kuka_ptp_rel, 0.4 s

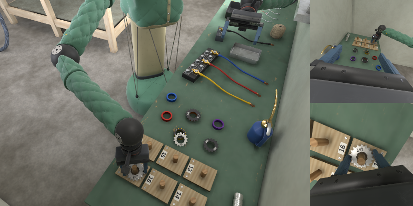R joints 71 37 -66 68 -117 85 36, 1021 -362 28, 23 -5 -97, -17 -99 1, 67. L joints 70 62 -61 132 46 -40 -140, 728 142 312, 74 -62 -27, -65 -75 -6, 110. Torso joints 631. Camera 1298 -368 781, -59 17 -79, 28 96 0

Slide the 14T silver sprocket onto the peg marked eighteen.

R: PTP_REL {A1 -0.04, A2 -0.08, A3 -0.03, A4 -0.08, A5 -0.04, A6 -0.07, A7 0.02}
R: GRIP(79.3)
